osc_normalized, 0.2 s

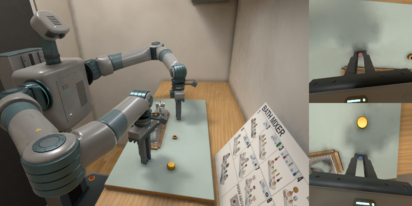R 506 -140 36, 0 0 -100, -26 -97 0, 20. L 590 223 37, 0 -1 -100, 25 -97 1, 19. Base. Camera 713 -698 556, -25 87 -42, 97 25 -5

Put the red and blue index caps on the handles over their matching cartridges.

[0.000, 0.000, 0.011, 0.000, 0.000, 0.000, 0.79, 0.001, -0.002, 0.010, 0.000, 0.000, 0.000, 0.79, 0.000, 0.000, 0.000]
